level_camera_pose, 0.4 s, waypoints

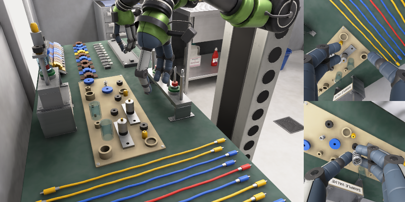R -104 275 816, 0 100 1, 79 1 -61, 5, tips 0 -11 145, 12 11 146, -12 11 146. L 3 235 460, 0 100 0, -50 0 -87, 44, tips 0 31 146, 12 -31 147, -12 -30 147. Base. Camera 478, -1 53 85, 100 2 0
R474569454500600501579501439005t500500500i500500500m500500500 L501559365500600500450500413044t500500500i500500500m500500500 B500500500

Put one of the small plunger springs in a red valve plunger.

R499566440500600500599500483000t500506498i500495498m500495498 Lm500501500
